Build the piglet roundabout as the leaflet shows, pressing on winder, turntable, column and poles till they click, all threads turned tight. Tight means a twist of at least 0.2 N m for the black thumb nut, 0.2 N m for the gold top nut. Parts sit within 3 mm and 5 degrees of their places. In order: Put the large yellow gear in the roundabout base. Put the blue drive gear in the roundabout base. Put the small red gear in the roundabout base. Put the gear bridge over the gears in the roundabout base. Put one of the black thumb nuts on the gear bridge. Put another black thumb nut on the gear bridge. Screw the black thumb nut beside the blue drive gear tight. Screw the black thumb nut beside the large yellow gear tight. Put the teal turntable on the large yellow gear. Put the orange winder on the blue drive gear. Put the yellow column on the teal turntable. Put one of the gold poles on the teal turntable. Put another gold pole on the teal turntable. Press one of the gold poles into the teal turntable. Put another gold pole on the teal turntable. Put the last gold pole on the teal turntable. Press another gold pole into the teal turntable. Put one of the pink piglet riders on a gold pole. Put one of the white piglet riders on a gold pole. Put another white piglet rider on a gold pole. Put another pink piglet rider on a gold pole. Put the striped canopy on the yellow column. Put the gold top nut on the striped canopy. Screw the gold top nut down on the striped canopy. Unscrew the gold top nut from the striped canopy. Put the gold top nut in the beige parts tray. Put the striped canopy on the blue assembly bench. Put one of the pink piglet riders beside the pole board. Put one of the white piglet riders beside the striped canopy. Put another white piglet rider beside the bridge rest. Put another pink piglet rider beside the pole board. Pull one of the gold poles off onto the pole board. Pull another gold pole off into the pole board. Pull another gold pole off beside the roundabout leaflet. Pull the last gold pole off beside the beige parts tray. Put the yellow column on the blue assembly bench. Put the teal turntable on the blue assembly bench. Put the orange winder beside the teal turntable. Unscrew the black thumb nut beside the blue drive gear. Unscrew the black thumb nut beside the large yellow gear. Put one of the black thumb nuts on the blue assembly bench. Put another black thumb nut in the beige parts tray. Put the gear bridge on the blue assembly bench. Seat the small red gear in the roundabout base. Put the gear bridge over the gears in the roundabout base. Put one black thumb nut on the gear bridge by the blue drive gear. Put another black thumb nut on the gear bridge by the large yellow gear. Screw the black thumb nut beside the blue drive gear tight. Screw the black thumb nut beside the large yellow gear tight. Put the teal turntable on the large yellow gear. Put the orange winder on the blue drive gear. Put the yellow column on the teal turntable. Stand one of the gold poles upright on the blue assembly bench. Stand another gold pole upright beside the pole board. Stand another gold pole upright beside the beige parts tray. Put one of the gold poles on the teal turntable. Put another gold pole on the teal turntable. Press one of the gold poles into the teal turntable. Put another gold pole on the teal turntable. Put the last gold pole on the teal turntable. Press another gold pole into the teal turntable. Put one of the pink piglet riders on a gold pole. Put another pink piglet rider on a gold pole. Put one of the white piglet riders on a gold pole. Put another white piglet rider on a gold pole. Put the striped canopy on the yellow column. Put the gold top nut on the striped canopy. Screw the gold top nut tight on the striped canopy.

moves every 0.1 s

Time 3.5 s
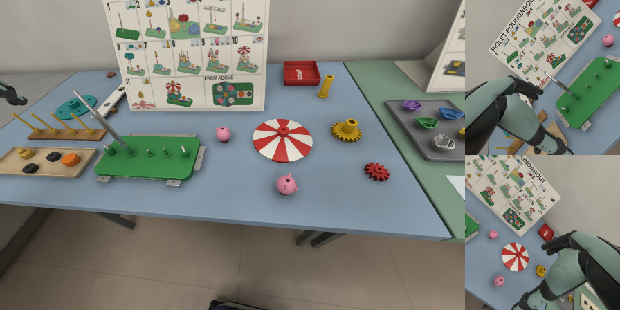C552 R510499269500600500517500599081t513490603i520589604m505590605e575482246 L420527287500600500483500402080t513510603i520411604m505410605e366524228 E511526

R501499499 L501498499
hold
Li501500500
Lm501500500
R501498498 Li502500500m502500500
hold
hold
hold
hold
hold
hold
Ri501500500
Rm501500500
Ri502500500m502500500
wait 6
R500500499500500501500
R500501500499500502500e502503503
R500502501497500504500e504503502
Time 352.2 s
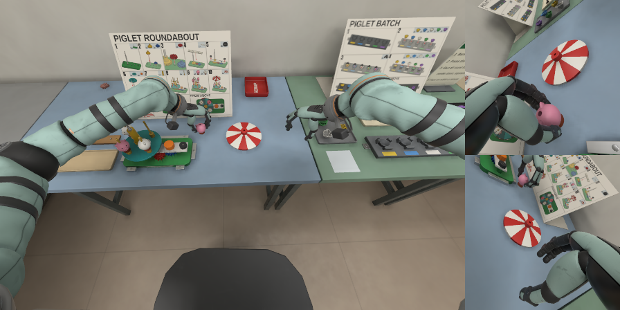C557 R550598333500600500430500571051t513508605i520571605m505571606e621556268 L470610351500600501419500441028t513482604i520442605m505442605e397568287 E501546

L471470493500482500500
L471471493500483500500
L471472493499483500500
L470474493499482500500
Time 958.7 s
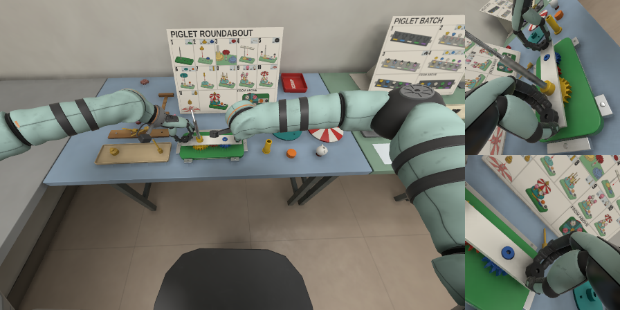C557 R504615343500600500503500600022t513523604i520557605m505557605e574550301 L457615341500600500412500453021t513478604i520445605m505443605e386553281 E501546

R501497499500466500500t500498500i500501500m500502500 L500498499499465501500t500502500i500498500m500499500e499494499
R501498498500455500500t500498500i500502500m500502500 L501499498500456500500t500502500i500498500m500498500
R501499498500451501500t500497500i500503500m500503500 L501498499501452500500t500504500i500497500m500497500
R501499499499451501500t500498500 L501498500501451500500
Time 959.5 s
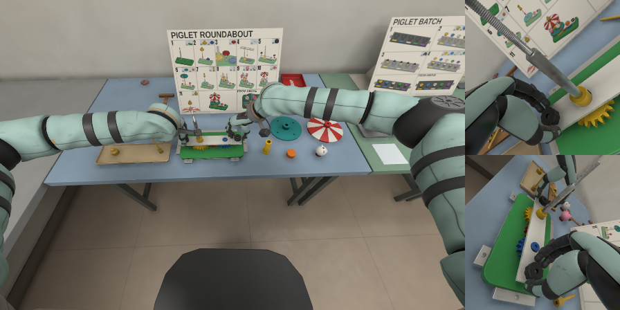C557 R504615344502600500403502526029t513519604i520561606m505561605e584554298 L457616342502600499527499404030t513482604i520439605m505439605e395556289 E501546

R500498498499469502500 L501498499501471502500
R500498498500489501500 L500498499500490502500
hold
hold
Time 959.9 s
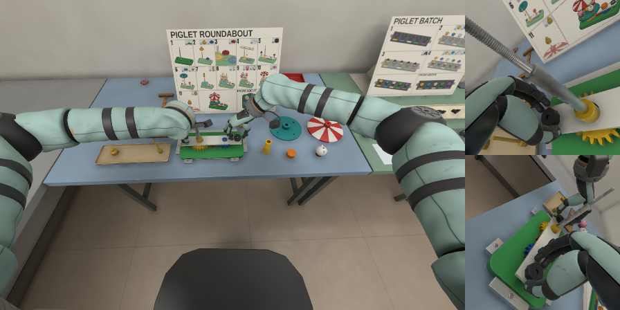C557 R504615343500600500400500498030t513518604i520561606m505561605e581558298 L457615342500600500552500414031t513482604i520439605m505439605e401556293 E501546

hold
L501499499
R500500499
R500500499
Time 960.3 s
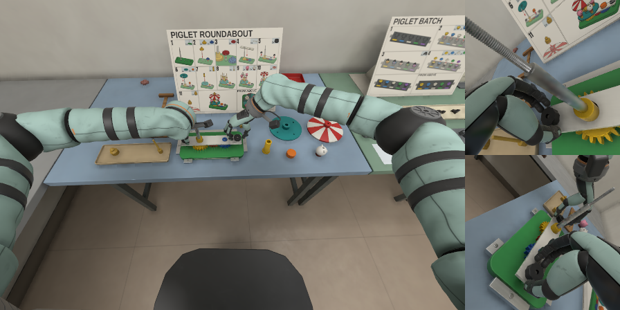C557 R504615343500600500400500498030t513518604i520561606m505561605e581558298 L457615342500600500551500414031t513482604i520439605m505439605e401556293 E501546

hold
hold
Rt500502500i500496500m500497500 Lt500498500i500503500m500503500
Rt500504500i500494500m500495500 L500498498501500500500t500495500i500505500m500505500
Ri500494500m500495500 Li500505500m500505500
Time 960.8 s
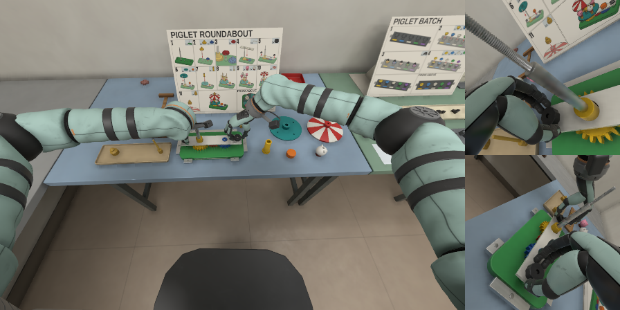C557 R504615343500600500400500498024t513521604i520557606m505558605e581559298 L457615341500600500551500414025t513480604i520442606m505442605e401556293 E501546

R500498499500504500500t499504500m500496500 L500499499500503500500t500496500i500504500m500505500
R501499499500523500500t500499500m500499500 L500499499500522500500t500501500i500501500m500501500
R501499499501543499500t500505499i499497499m500498499 L500499499500543500500t500496499i499503499m500502499
R500498498501548500500t501510498i499494498m500496498 L500498498500548500500t500491497i499505498m500504498
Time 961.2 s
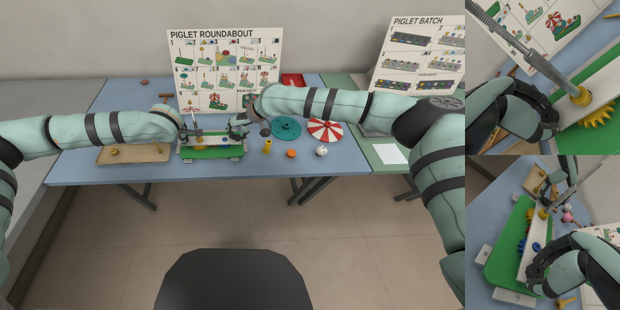C557 R504615344502600500409502541022t512521604i520556606m505556606e584553298 L457616342500600499512500401022t513478604i520443605m505443605e394556288 E501546

R500498497500545501500t501513496i498492497m500493497e501482501 L500498498500546499500t501487497i499507498m500506498
R501498498500544501500t502512497i499493498e495501502 L501498499500546499500t500489497m500506498
R501498499501547500500t503512497i499493498m500492497 L501498499500548499500i499508498m500507498
R501497499501549500500 L500498498500549499500
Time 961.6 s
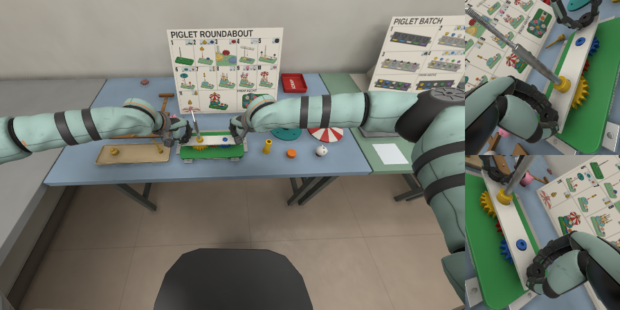C557 R504615343500600499457501590020t512523604i521555605m506556605e583549298 L457616341499600499443499418020t513476604i520444605m505443605e386553281 E501546

R501497499501548500500 L500498499500548499500
R500497499501544499500t501512497 L500497500500543499500e505509504
R500497499501527499500 L501497499501527499500
R501497498501510499500
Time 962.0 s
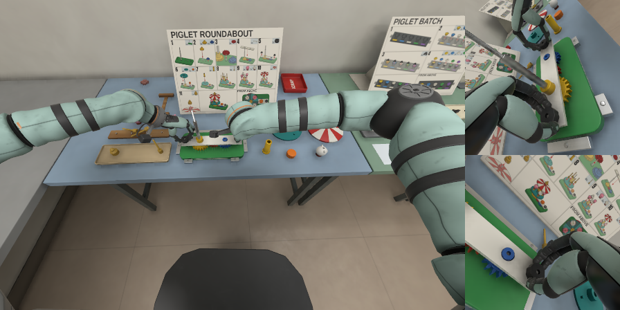C557 R504615343500600500506500600020t512523604i521554605m506556605e573550301 L457616341500600500410500456020t513477604i520444605m506444605e386554281 E501546

Rt502511497i499495499m499494498
Rt502508498
Rt502510498
Rt501509498
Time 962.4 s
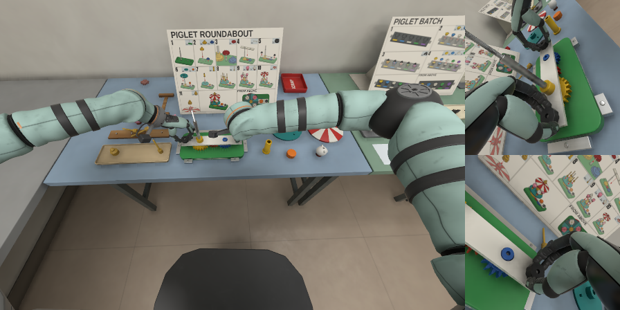C557 R504615343500600500507500600020t513523604i521555606m505556605e572550301 L457616341500600500410500456020t513477604i520444605m506444605e386554281 E501546

Rt501510497i499493498 L501496498
Rt501508498i499494499m500494498
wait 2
R501498498500497500500t500504499i499497499m500497499 L501496498500498500500t500494499i500503499m500503499
R501498498500491500500t500501500i500500499m499500500 L501496498500492500500t500501500i500501500m500501500
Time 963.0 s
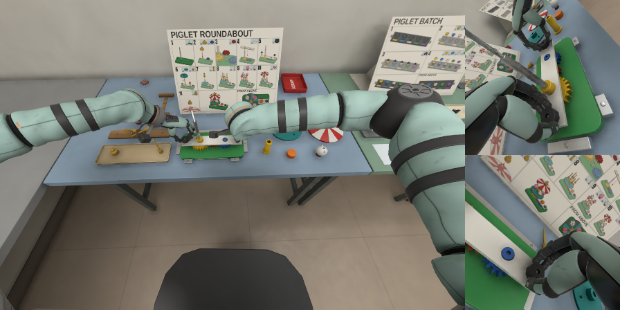C557 R504615343501600500503500600021t513522604i521555606m505556605e573550301 L457615341500600500412500453021t513477604i520444605m506444605e386554281 E501546

R501498498500476500500t500499500i500501500m500501500 L501497498500476500500i500499500m500499500
R501498499500461501500t500498500i500501500m500502500 L501498498500460501500t500501500i500498500m500499500
R501498499500453501500t500498500i500502500m500502500 L501498498500453500500t500502500i500498500m500498500
R502499499499450500500t500497500i500502500m500503500 L501498499501451500500t500503500i500497500m500498499
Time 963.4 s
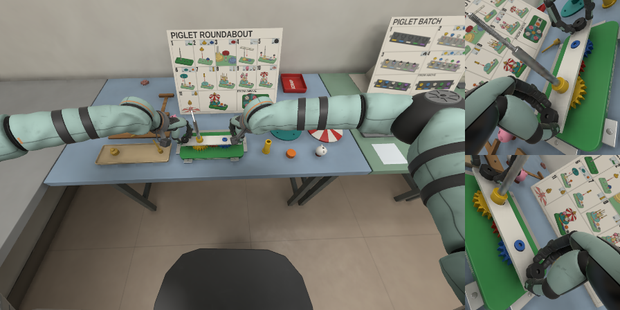C557 R504615343501600500447501585025t513520604i521557606m505559606e582551299 L457615341500600499453499412025t513479604i521442605m506440606e385551281 E501546

R501499499499451500500i500503500m500504500 L500498500501451500500
R501498500500453501500 L500498500501452500500
R501497501500453501500i500502500m500501500e499523498 L501498499501452501500
R501498501500451501500i500502500 L501499499500450501500t500501500
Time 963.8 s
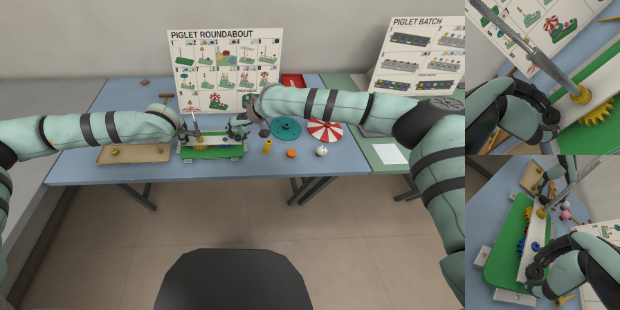C557 R504615344502600500404502527030t513518604i521560606m505562606e585553298 L457615342501600500525499403028t513481604i520440605m506439605e393556288 E501546

R500498499499458503500 L502498499501459501500i500499500
R499498498500478502500i499501499m501499499 L501498499501479502500
L500498498
R499498497500499500500 L500497498500499501500t500501500
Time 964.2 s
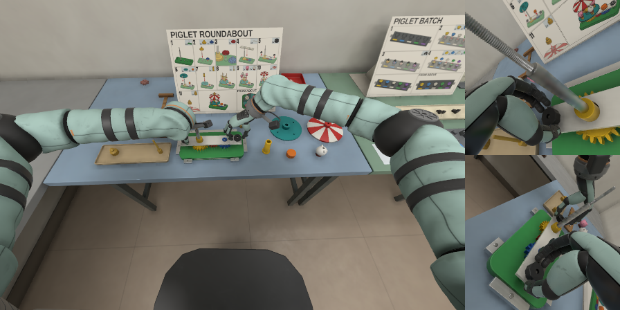C557 R504615343500600500400500498030t513518604i520561605m505561605e581560298 L457615341500600501551500414029t513481604i520439605m506439605e400556293 E501546

R500498498
hold
hold
L500499499
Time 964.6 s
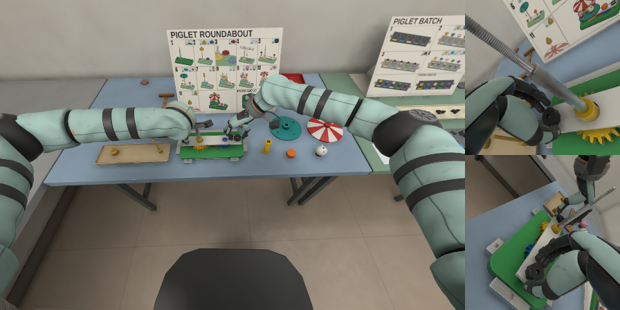C557 R504615343500600500400500498030t513518604i520561605m506561605e581560298 L457615342500600501552500414030t513482604i520439605m506439605e401556293 E501546

L500500499
Lt500500501
hold
hold
Rt500505500i500496500m500496500 Lt500496500i500505500m500505500
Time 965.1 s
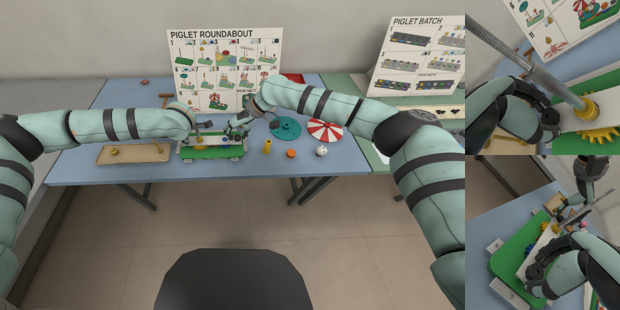C557 R504615343500600500400500498030t513518604i520561605m506560605e581560298 L457615342500600500552500414030t513482605i520439605m506439605e401556293 E501546

L500499499499500500500t500494500
Rm500496500 Lt500494500i500505500m500505500
R500498499500503499500t500499500i500496500m500496500 L500498499500504500500t500498500i499501500m499500500
R500499499500519499500 L500498499500523500500t500494498i499503499m499502499
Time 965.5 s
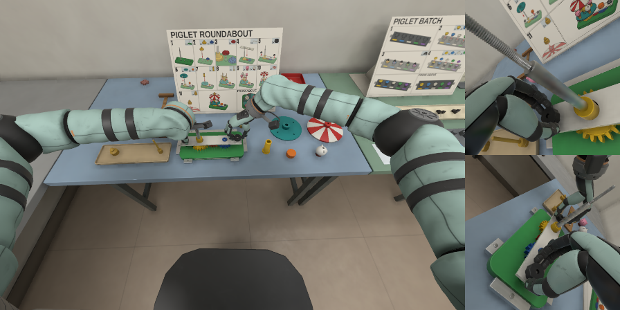C557 R504615343501600500400501504023t513520605i520557605m506556605e581560298 L457615342500600499545499411022t513478605i520443605m505443605e400556293 E501546

R501499499501536499500t500504499i499500500m500499500 L500499499500543500500t501489496i499505498m500505498
R501498499501542500500t500509498i500499499m500498499 L500499498500553500500t501487496i499506498m500506498
R501498498500543501500t501511498i500498499m499497498 L499498498500555499500m500507498
R500498498500541501500t501510498i500497499m499495498 L500498499500553499500t499489497i499506499e481487484
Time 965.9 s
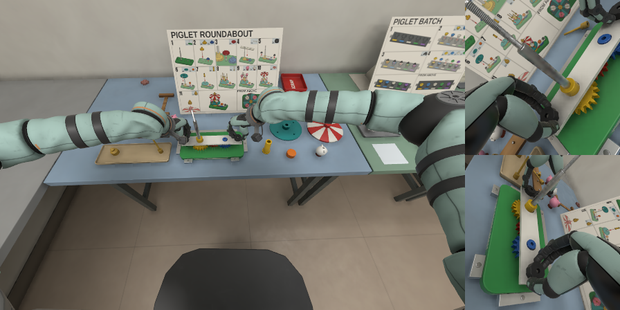C557 R504616344501600499422501562021t512523604i520557605m505557605e586550298 L457616341499600499469498405019t514476604i520444605m505443605e388556283 E501546

R500497498500540500500t502511497i499496499m499494497 L500499498500551499500
R500497499500539500500i499495499m500494498 L500498498500549499500
R500497499501538500500t503511497i499494499m500493498 L499498499500547499500
R500497499501540500500 L500498500500536499500
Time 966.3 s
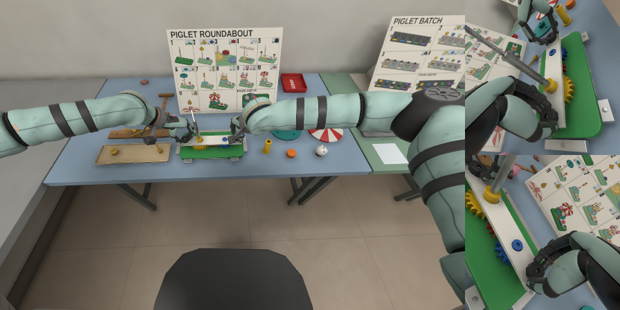C557 R504615343500600499470501595020t512524604i520556605m505556605e581550299 L457616341499600500414499448019t514476604i520444605m505443605e386551281 E501546

R500497499501542499500 L501497500500518498500
R500497499501533499500 L501498499500505499500
R500497499501516499500 Lt498490497i500504499m500505498
Lt498492498i500503499m500504498
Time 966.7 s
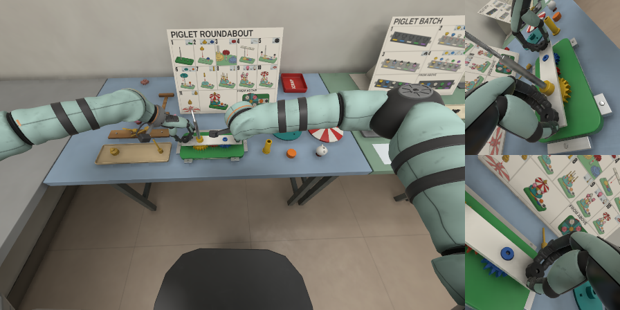C557 R504615343500600500507500600020t512523604i520556605m505556605e573550301 L457616341500600500410500456020t513477604i520445605m505444605e387553282 E501546

hold
Rt502508498i499497499m500496499 Lt498492498
hold
hold
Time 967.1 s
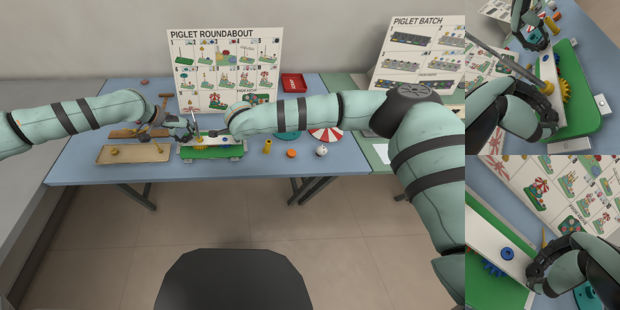C557 R504615343500600500507500600020t512523604i520556605m505556605e572550301 L457616341500600500410500456020t513477604i520445605m505444605e387553282 E501546

L501497499
hold
hold
R500498499500497500500t502506499i500497500m500497499 L501497499500497500500t499494499i500502500m500503499
R500498499500492500500t501502500i500499500m500499500 L500497499500491500500t500498500i500501500m500501500
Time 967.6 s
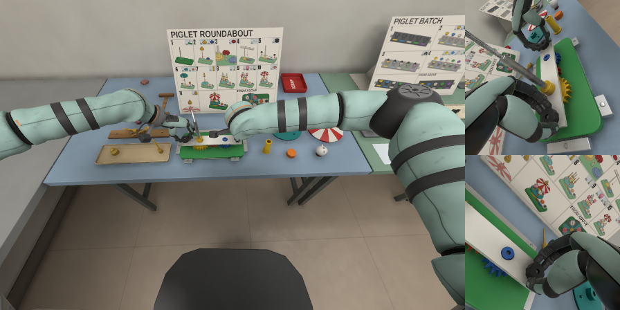C557 R504615344501600500504500600021t512523604i520556605m505556605e573550301 L457615341500600499412500453021t513477604i520444605m505443605e386552282 E501546

R501498499499477501500t500499500i500501500m500501500e517500496 L500498499500477501500t500501500i500499500m500499500
R501498499499462501500i500502500m500502500 L500498498500463501500t500501500i500499500m500499500
R501498498500454500500t499498500i500502500m500502500 L501498498500455500500t500502500i500498500m500498500
R501499498500451500500t499498500i500503500m500503500 L501498499501451500500t500503500i499498500m500498500
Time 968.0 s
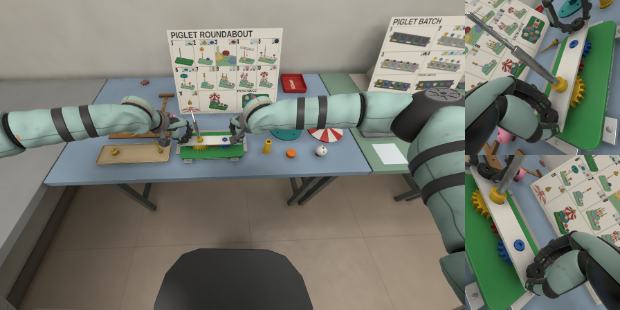C557 R504615343502600499448502586025t512521604i520559605m505558606e582550299 L457616341500600498451498413025t512479604i521442605m505441605e386550282 E501546

R501499499500451501500i500503500 L501498500501451500500i499498500m500498500
R501498500500453501500i500502500m500502500 L501498500501452500500
R501497501500454501500t500498500i500500499e499522499 L501498499501452500500t500502500m500500499
R501498501500451501500i500499500 L501499499500450501500m500500499
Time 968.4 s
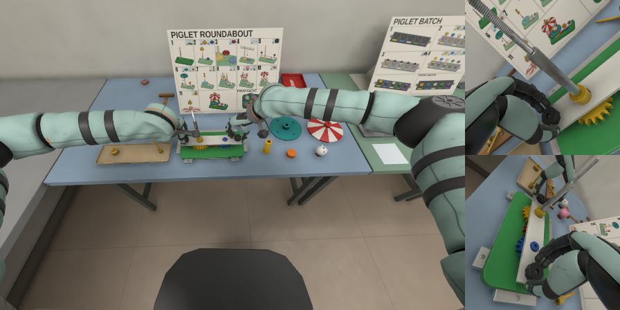C557 R504615344502600500405502530029t512519604i520560605m505561606e585552298 L457615342502600500523499403028t512481604i520440605m505440605e393554288 E501546

R500499498499456502500i500500501m501500500 L501499499500457502500i500499500m501500500
R499498498499476502500i500501501 L501498499500477502500m500499501
R499498498500493501500 L501498498500493501500
L500498497
